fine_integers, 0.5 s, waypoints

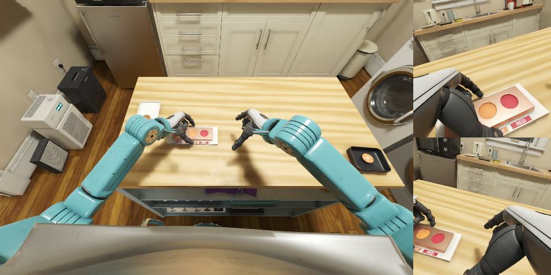R 437 -86 96, 7 49 -87, 99 -15 0, 72, tips 16 -12 123, 15 106 124, 6 44 74. L 480 70 22, 0 -51 -86, -100 -1 0, 45, tips 15 -6 124, 15 -88 125, 6 -44 69. Camera 122 2 556, 53 2 -85, 3 -100 0
43719,-8635,9635,-20828,-17955,-5516,7179,1554,-1206,12307,1498,10566,12360,616,4380,7426,47985,6999,2220,19244,-19132,5300,4521,1504,-560,12411,1520,-8800,12527,638,-4363,6887

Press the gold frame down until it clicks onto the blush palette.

43716,-8628,9641,-20829,-17955,-5517,7168,1599,-1174,12296,1489,10586,12338,618,4382,7438,47362,8614,6143,19428,-18984,5361,6020,1505,704,12411,1537,-9911,12529,638,-4360,7357
